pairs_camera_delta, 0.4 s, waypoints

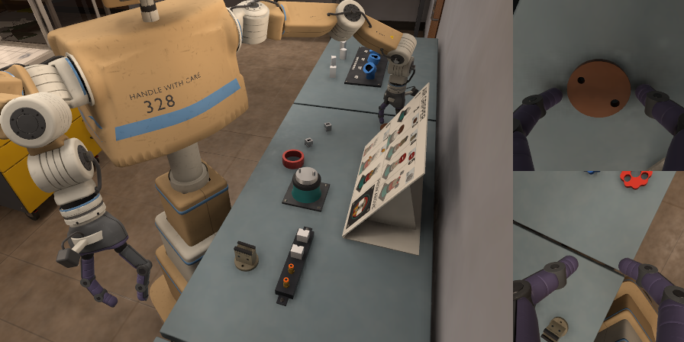R -216 205 599, 28 91 30, -95 24 18, 39, tips 0 -28 146, 0 28 147. L 487 -165 1332, 7 76 64, 32 60 -74, 72, tips 0 45 146, 0 -44 146. Base. Camera 780, -7 -76 -64

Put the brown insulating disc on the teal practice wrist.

R: position x=-1 y=+0 z=+0 grip=+1 index index_x=+0 index_y=+0 index_z=+0 | L: position x=+0 y=+2 z=+1 rotation rx=+0.0 ry=+0.1 rz=+0.0 grip=-12 thumb thumb_x=+0 thumb_y=-7 thumb_z=+0 index index_x=+0 index_y=+5 index_z=+1
